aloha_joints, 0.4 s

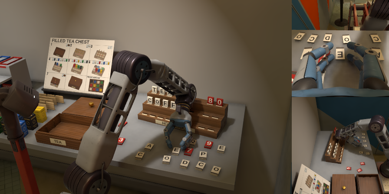R joints 24 30 100 -24 103 -111, 612 -239 813, -85 -5 -52, -6 100 0, 34, tips 18 -25 147, 18 25 147, -18 25 147, -18 -25 147. Torso joints 135. Base. Camera -333 -499 1510, 83 34 -44, 35 -94 -6
[0.417, 0.531, 1.752, -0.411, 1.804, -1.933, 0.27, 0.018, -0.025, 0.147, 0.018, 0.025, 0.147, -0.018, 0.025, 0.147, -0.018, -0.025, 0.147, 0.135, 0.000, 0.000, 0.000]

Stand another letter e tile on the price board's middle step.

[0.417, 0.536, 1.756, -0.410, 1.793, -1.929, 0.27, 0.018, -0.024, 0.147, 0.018, 0.024, 0.147, -0.018, 0.024, 0.147, -0.018, -0.025, 0.147, 0.135, 0.000, 0.000, 0.000]
